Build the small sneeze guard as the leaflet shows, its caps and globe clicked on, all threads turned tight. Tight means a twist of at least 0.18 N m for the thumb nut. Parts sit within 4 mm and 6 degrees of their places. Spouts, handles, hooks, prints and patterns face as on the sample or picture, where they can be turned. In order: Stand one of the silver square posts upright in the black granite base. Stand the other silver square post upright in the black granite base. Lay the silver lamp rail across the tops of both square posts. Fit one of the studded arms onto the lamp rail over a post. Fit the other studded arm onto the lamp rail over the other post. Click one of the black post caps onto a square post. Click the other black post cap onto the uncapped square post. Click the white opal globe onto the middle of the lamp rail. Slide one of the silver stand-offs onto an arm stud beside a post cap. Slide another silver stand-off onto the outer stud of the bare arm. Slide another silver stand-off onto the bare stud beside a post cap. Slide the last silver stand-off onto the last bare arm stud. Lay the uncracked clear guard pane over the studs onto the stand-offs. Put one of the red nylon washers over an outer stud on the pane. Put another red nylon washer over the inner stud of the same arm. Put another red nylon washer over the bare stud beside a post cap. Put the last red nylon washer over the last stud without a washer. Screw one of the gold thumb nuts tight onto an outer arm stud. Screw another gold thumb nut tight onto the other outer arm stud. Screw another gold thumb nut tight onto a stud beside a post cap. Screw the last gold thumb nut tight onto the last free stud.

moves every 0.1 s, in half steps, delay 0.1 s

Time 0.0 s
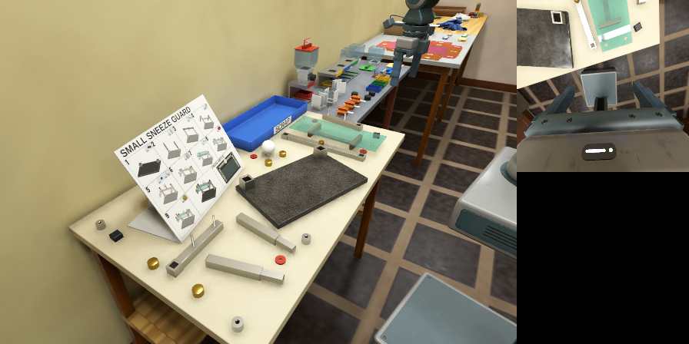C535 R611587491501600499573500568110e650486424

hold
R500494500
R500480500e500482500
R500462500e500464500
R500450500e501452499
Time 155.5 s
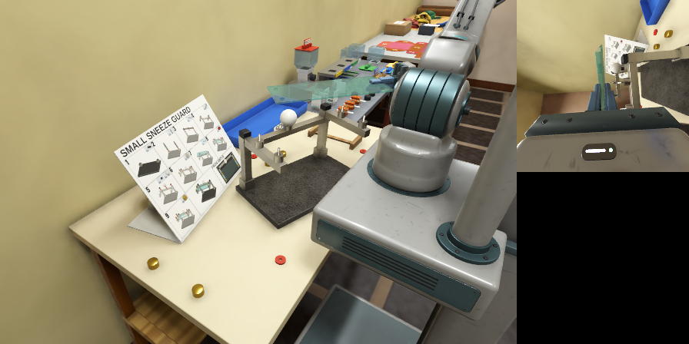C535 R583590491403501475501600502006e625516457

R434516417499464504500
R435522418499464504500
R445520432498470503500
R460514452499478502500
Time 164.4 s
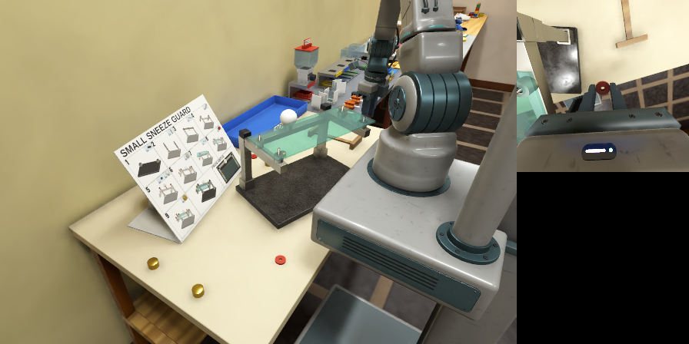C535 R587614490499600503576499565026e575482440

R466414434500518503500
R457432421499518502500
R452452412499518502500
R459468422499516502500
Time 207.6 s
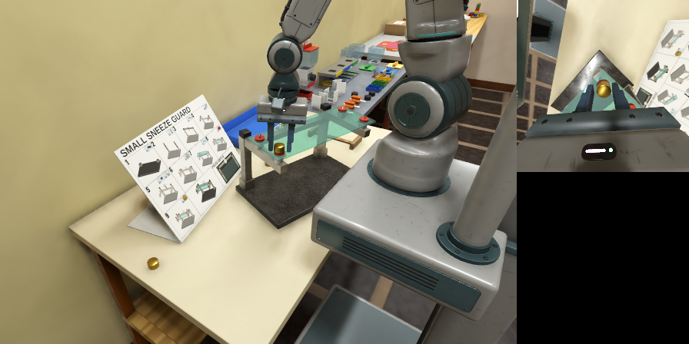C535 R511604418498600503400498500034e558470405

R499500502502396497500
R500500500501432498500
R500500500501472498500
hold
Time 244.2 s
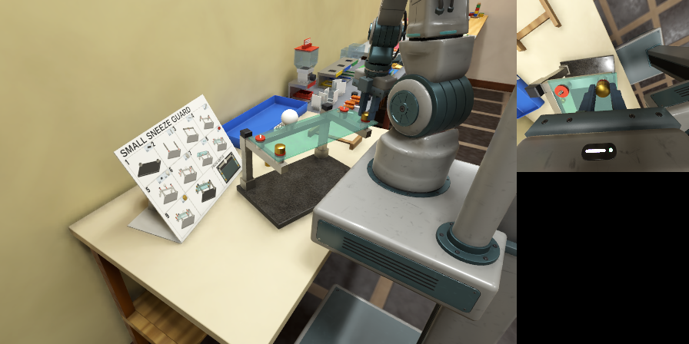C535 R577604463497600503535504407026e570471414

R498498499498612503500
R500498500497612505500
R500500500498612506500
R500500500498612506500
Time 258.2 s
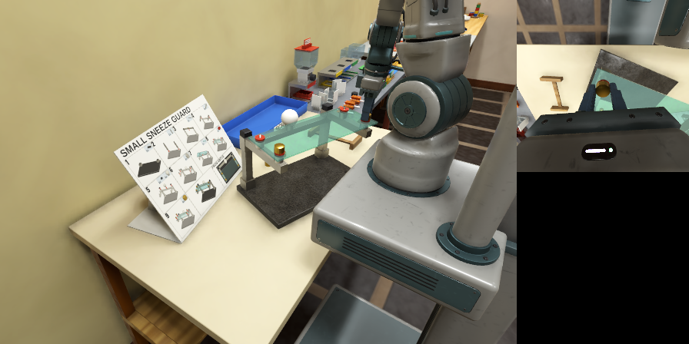C535 R577604463497600503443501418026e566471415

R500502500498576503500
R500500500499536502500
R500500500
hold
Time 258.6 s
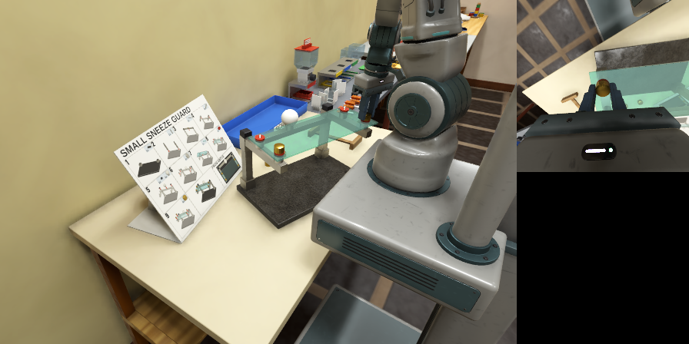C535 R577604463497600504415500447026e563472415

R500500500500506500516
hold
hold
hold
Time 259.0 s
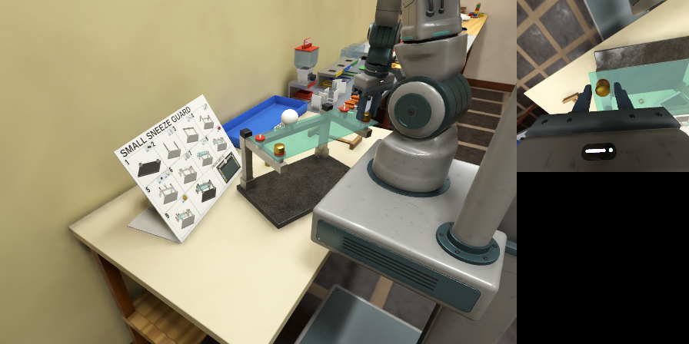C535 R577604463497600504414500449042e563472415

hold
hold
R495476504500496500500
R486454510500490500500
R462452527500476500500
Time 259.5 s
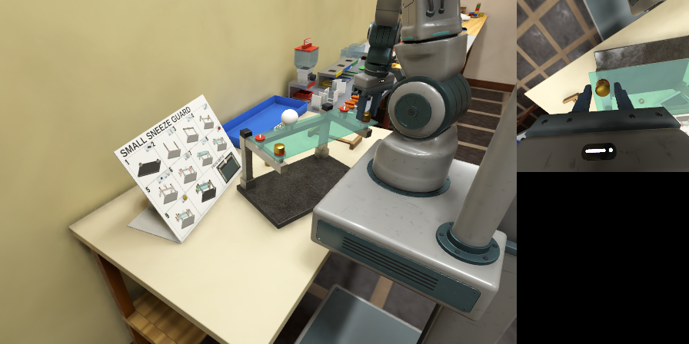C535 R576601463497600504414500448042e565470410

R439468545500462497500
R421478560500452497500
R415482562500448497500
R413486561501446498500
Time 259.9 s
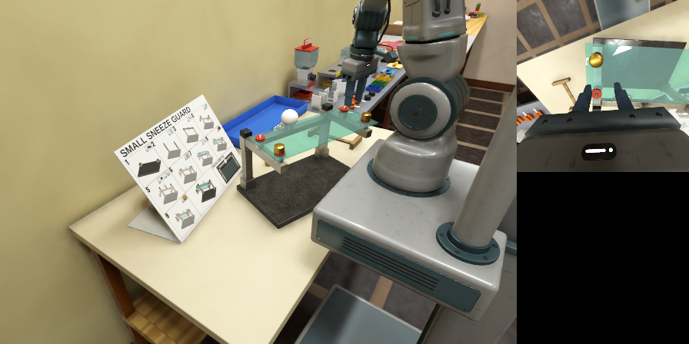C535 R566595471498600503429501430042e562471410

R415496562501444498500
R418514562501442498500
R423534558501442498500
R430554551500442500500
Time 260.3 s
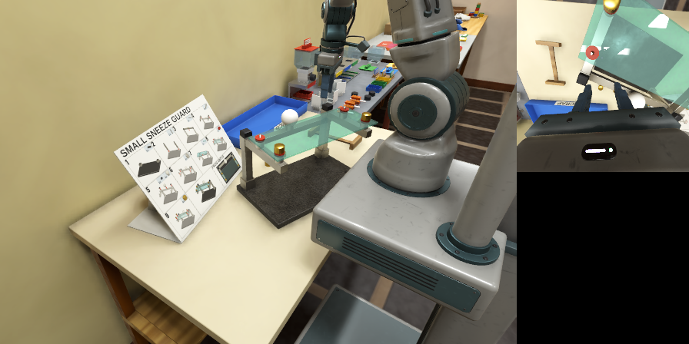C535 R548594484499600502462502408042e552475418

R438570547500444500500e464548572
R444580541501446498500e467552575
R447584541501448498500
R448586539501448498500
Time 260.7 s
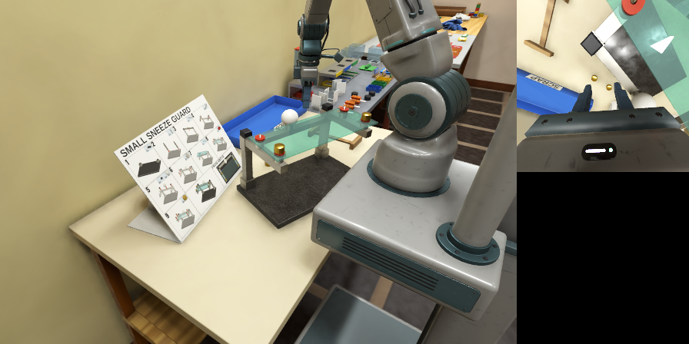C535 R533610495499600501506501400042e541488436

R451588539500448500500
R456590535500446500500
R460594528501446498500
R469596523501448498500
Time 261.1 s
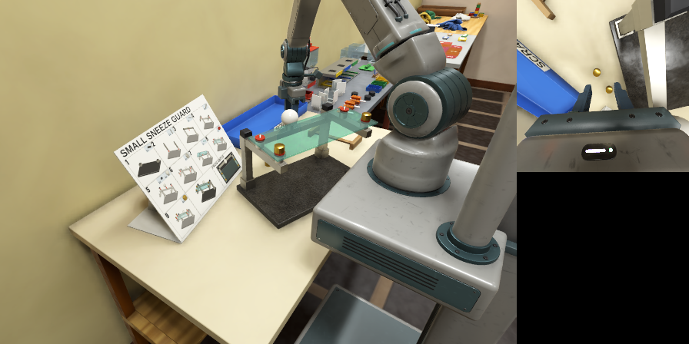C535 R524629503499600500543500410042e536503450

R480590515500452500500
R491570509502462501500
R496546502502476501500
R498524499500488500500
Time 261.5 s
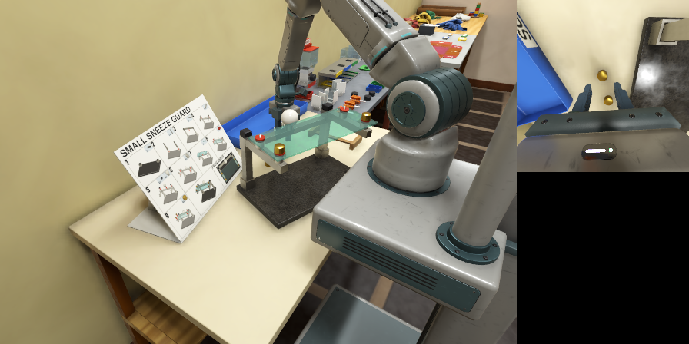C535 R520645505500600500568500427042e534514458

R499512502500494500500
hold
hold
hold
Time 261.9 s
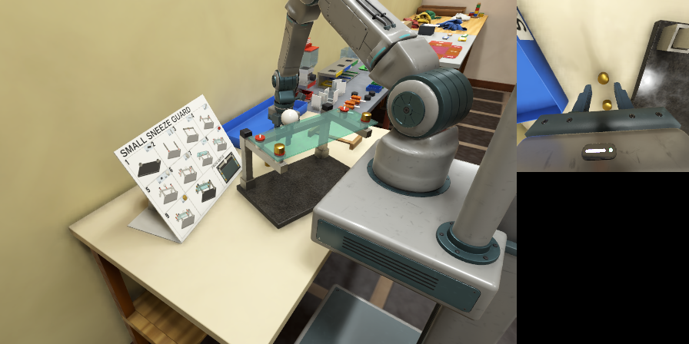C535 R520648505500600500571500430042e534515459

R501516498
R500534497
R500546497
R500544500
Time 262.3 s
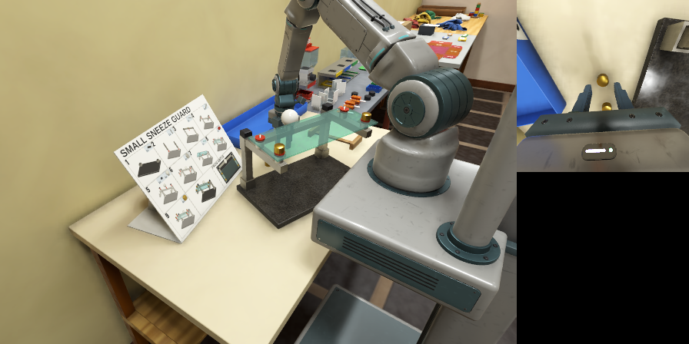C535 R520652505500600500571500430042e534517460

R500540500
R500534500
R499520502
R500508500
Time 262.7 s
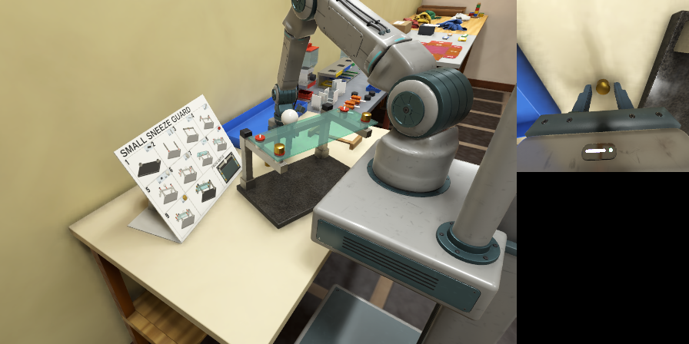C535 R520660505500600500571500430042e533525463

hold
R500500497500500500460
hold
hold
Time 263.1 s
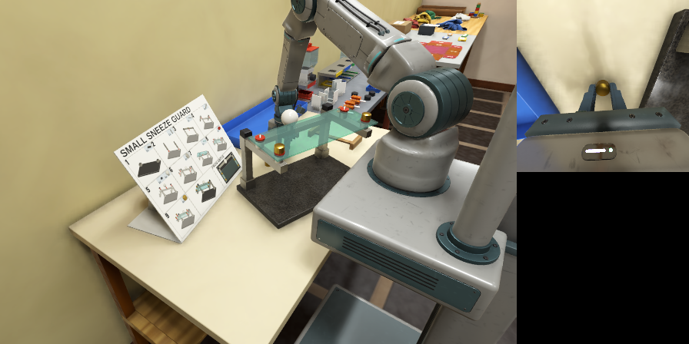C535 R520661505500600500571500430026e533525463

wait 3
R500470500500496500500
R500438500500488500500
R500408500500472500500
R501398498501454498500
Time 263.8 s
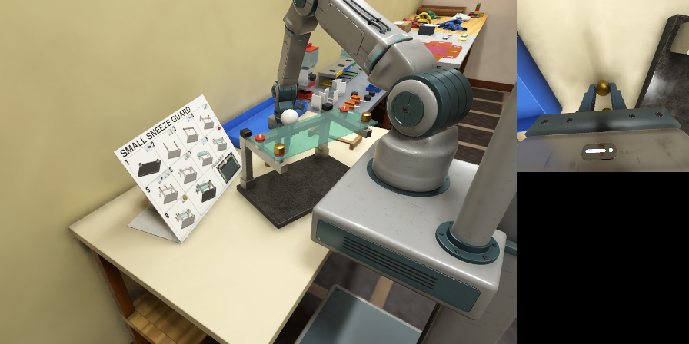C535 R520655505500600500574500432026e534520462

R502390501503442500500
R505386496500438500500
R517386493500434500500e562422463
R531392483501428498500e570424459
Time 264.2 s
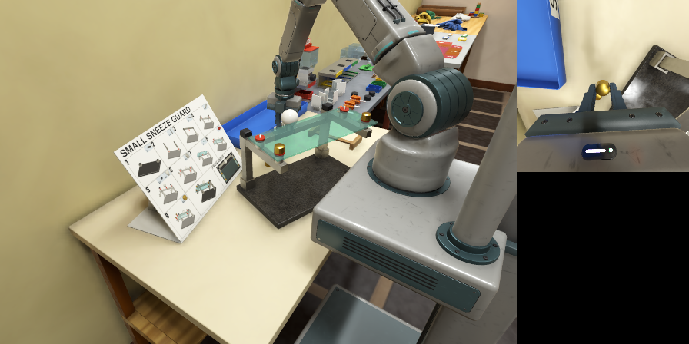C535 R520633505499600501593501464026e541504454

R551404472503428500500
R568416462501428498500
R581432457501432498500
R589444453501434498500
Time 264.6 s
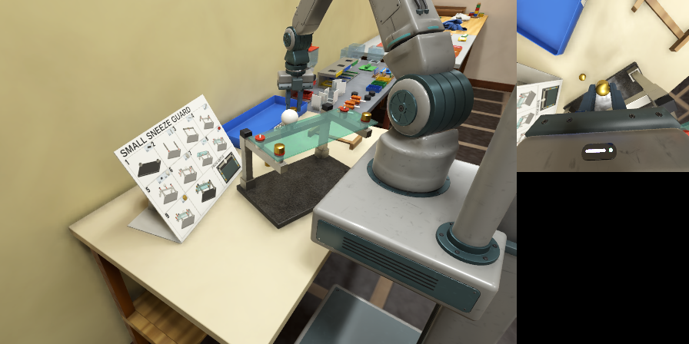C535 R531611499499600502598501521026e560485442

R593452451501436498500
R593452451501436498500
R590452451501438498500
R581456454501442498500
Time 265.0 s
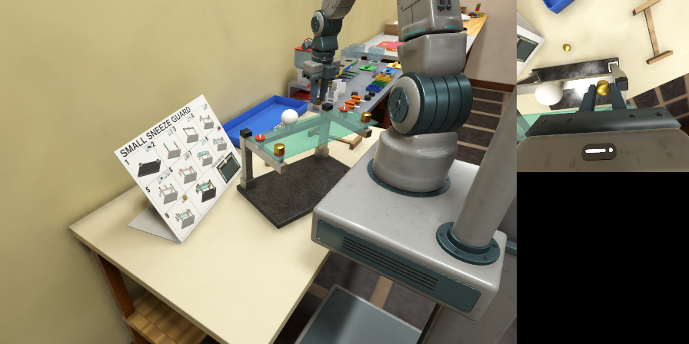C535 R550600488498600503579500562026e574476428

R561466465501456498500
R540478477498472499500
R522490489498484499500
R510496497
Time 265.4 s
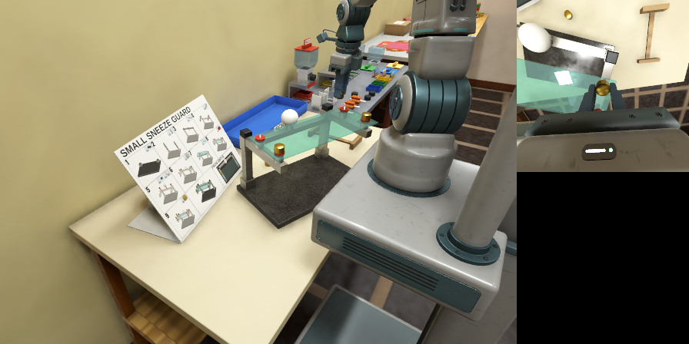C535 R561594482498600503560499580026e578472421

R503498500
hold
hold
R510520492
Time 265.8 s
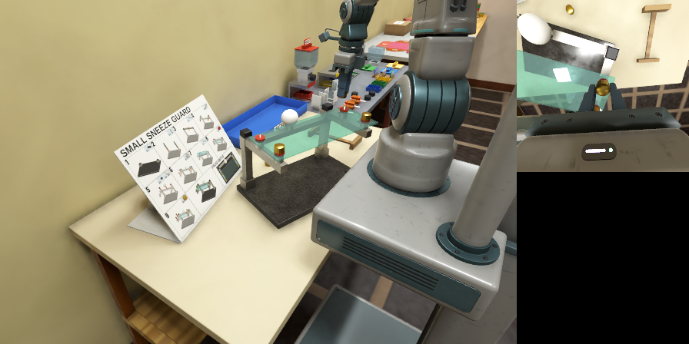C535 R563594482498600502557499582026e578472420

R518538485
R515542489
R507530497
R502522501
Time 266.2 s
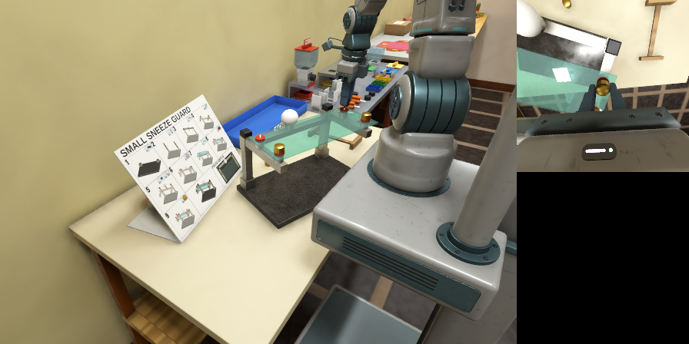C535 R565600480498600502557499582026e579473423

R500518500
R500512500
hold
hold
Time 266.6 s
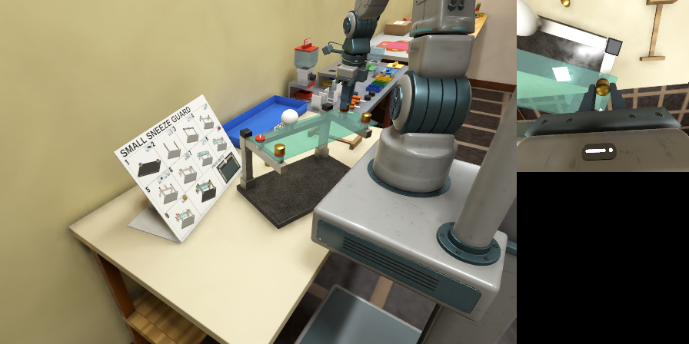C535 R565602480498600503557499582026e579474425

R500506500
R500502500500506500500
R500502500499542502500
R500502500498582503500
R500502500498604503500
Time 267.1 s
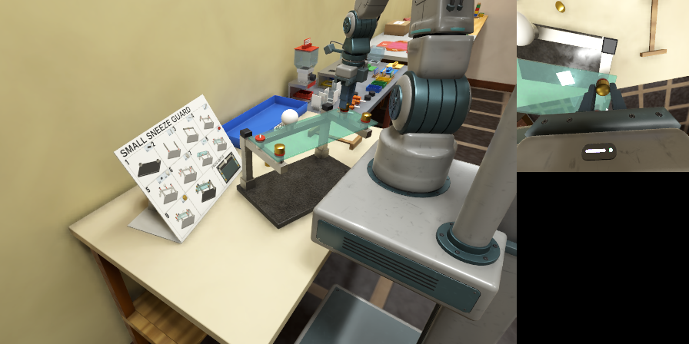C535 R565602480497600502571500570026e579474425

R500502500498608503500
R500502500498608503500
R500502500496610502500
R500502500496610502500
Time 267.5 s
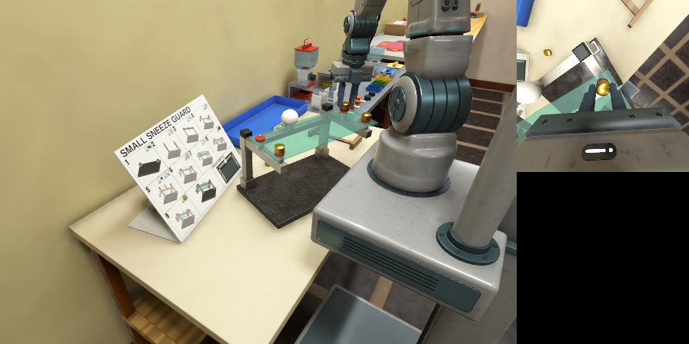C535 R565602480497600502600503492026e574474424

R500502500496610502500
R503502500496608502500
R503502500496608502500e484502501
R503502500496610502500
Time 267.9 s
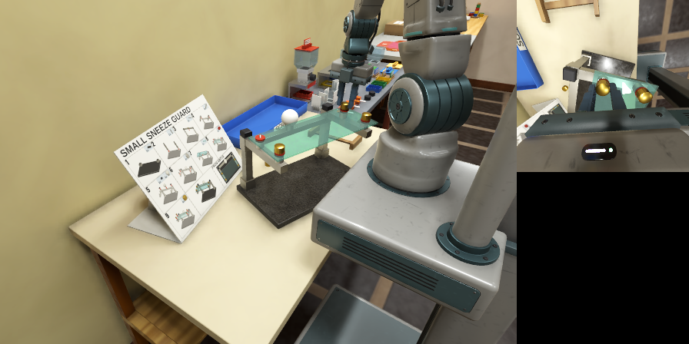C535 R565602480497600503567504426026e570474424

R501502498496610502500
R501502498496610502500
R501502498495610504500
R501502498495608504500
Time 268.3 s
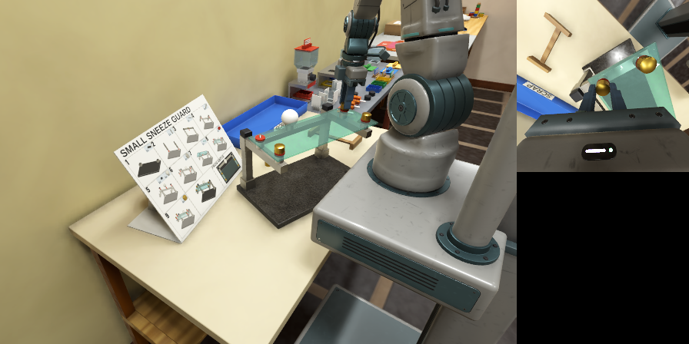C535 R565602480497600504496504400026e566474423

R502502497493608503500
R502504497493608503500
R502504497495602504500
R502502497495566504500
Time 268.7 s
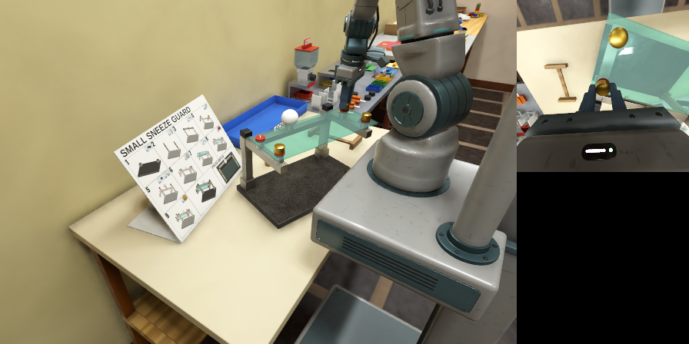C535 R565602480498600504429501430026e561475422

R500502497496528502500
hold
hold
R501504496497498500510
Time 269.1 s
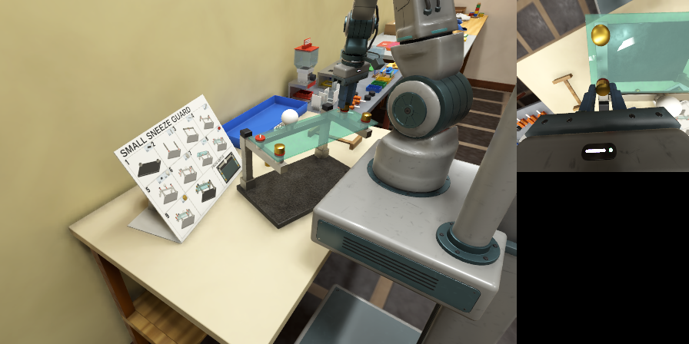C535 R565602480498600504421501439026e560475422

R501504496497498500508
R501502498
hold
R500498500499494502500
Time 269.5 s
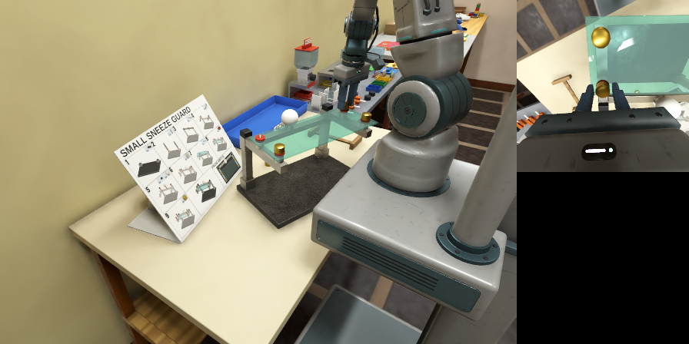C535 R565603480498600503421500438034e560475423

R500500500500456500500
R500500500502414497500
R500500500503392495500
R500500500502388497500
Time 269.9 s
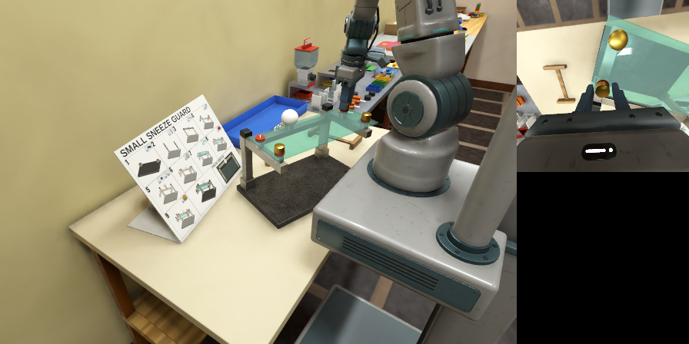C535 R565603480498600502451501413034e562475423

R499500502502388497500e531498505
R500498503504388498500
R502498501504388498500
R501500498502388497500
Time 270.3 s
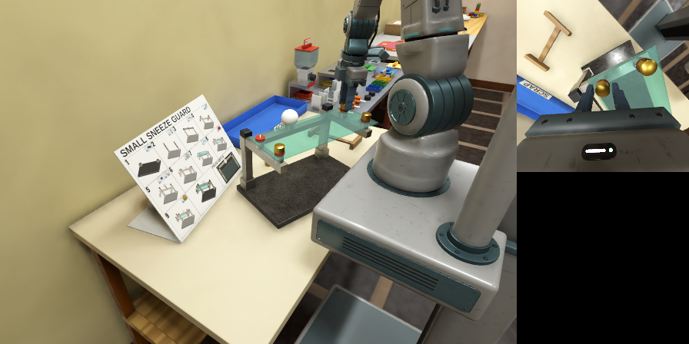C535 R565603480497600503538503407034e569474424

R498500499503388495500
R500500500503388495500
R500500500502388497500
R500500500502388497500
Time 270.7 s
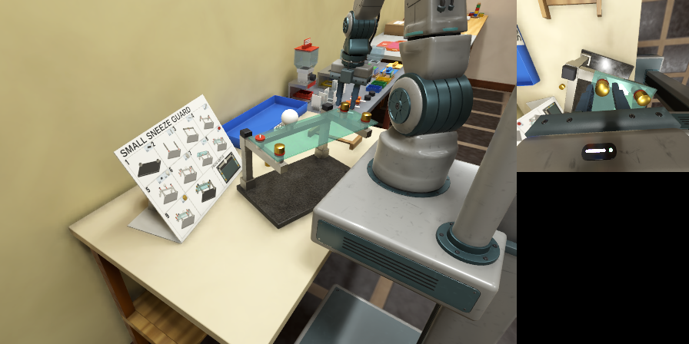C535 R565603480498600502593503463034e572474424

R500500500502388497500
R500500500502388497500
R500500500502388497500
R500500500502388497500
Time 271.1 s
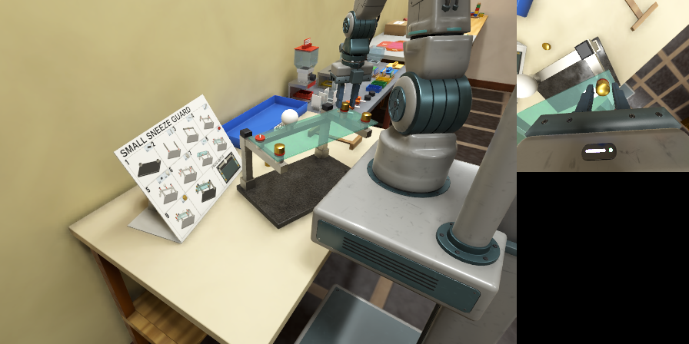C535 R565603480498600502592501540034e576474425

R501500498502388497500e528500502
R500500500504388498500
R500500500504388498500
R500500500503386495500
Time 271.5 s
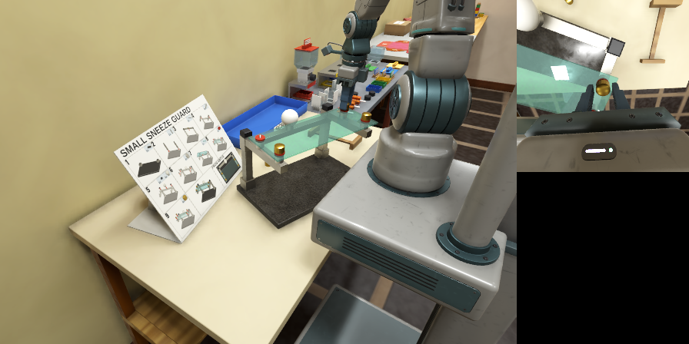C535 R565603480497600502544499590034e580474425

R500500500503388495500
R500500500502388497500
R500500500502388497500
R500500500502388497500e534506507
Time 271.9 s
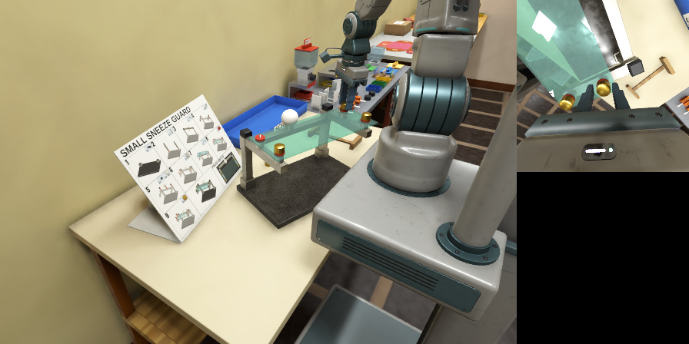C535 R565603480498600502466497594034e585475426

R500502500502388497500
R503500500502396497500
R500500500501432498500
hold
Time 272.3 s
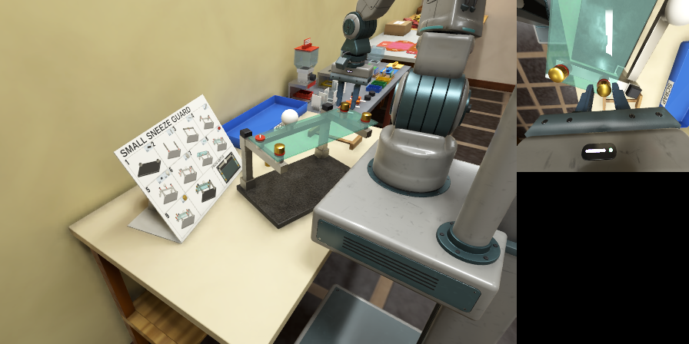C535 R565603480498600502410497543034e592476427

R500500500502496501500
R500500500502500501467
R500500500500500500500
R501500498
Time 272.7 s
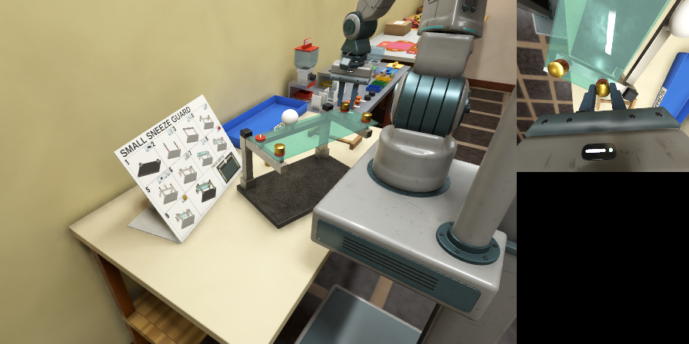C535 R565603480497600503409496540025e592476427

hold
R501500498500508500500
R501500498497546500500
R501500498496586502500
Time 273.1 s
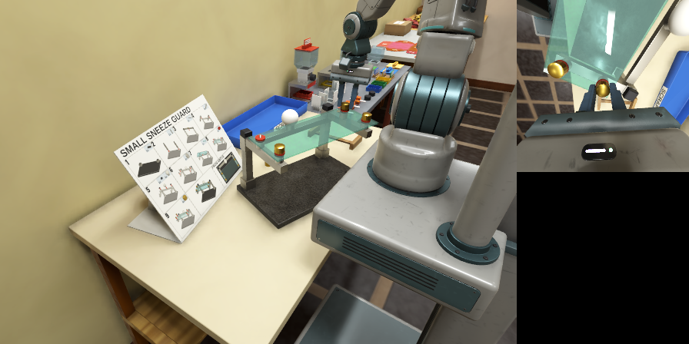C535 R565603480497600503411496545025e592476427

R501500498496608502500
R501500498496612502500
R501500498496612502500
R501500498496612502500
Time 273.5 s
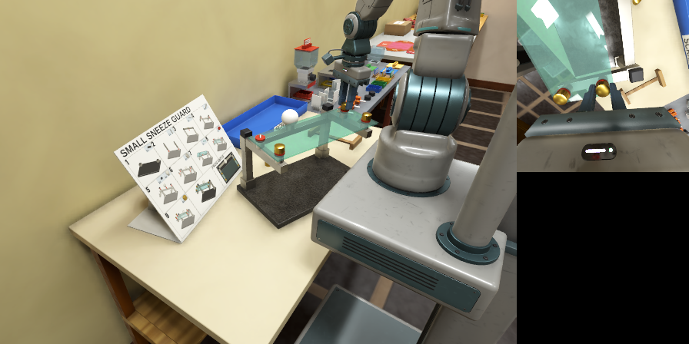C535 R565603480497600503475496597025e585475426

R501500498496612502500
R501500498496612502500
R501500498495612504500
R501500498495612504500
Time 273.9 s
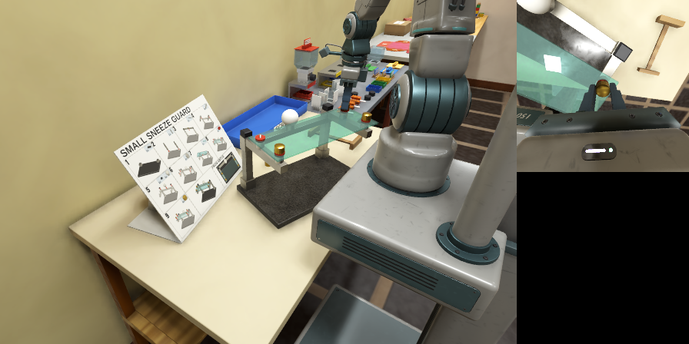C535 R565603480497600503543498590025e581474425

R501500498495612504500
R501500498495612504500
R501500498495612504500
R501500498495612504500
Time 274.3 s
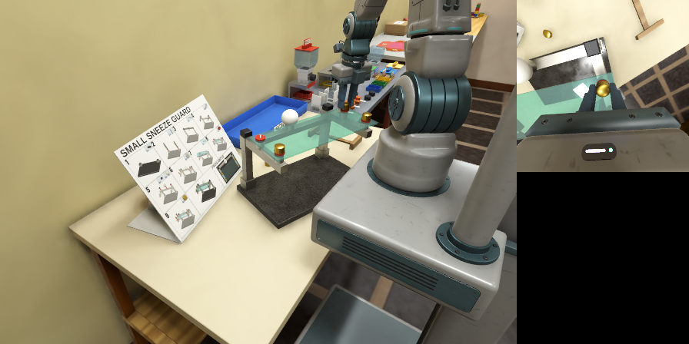C535 R565603480498600503597502522025e575474425

R500500497495612504500
R500500497495612504500
R500500497495614504500e486502500
R500500497497614505500
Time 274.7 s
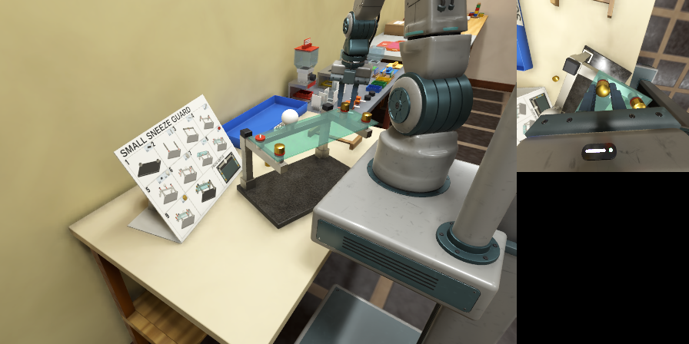C535 R565603480498600503584503445025e571474424

R500500497497612505500
R498500499495612504500
R498500499495612504500
R498500499497612505500
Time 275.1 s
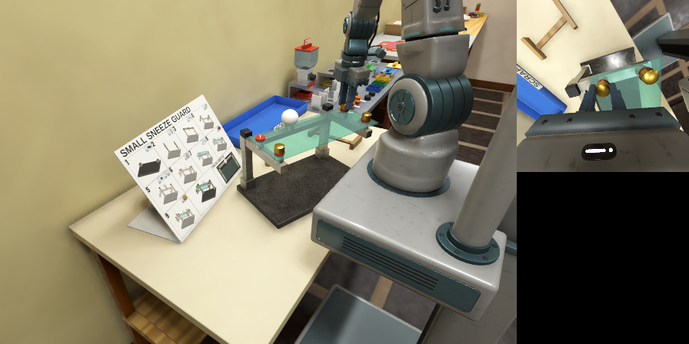C535 R565603480498600503519503402025e567474424

R500500497497612505500
R498500499497612505500
R498500499497612505500
R498500499497604505500
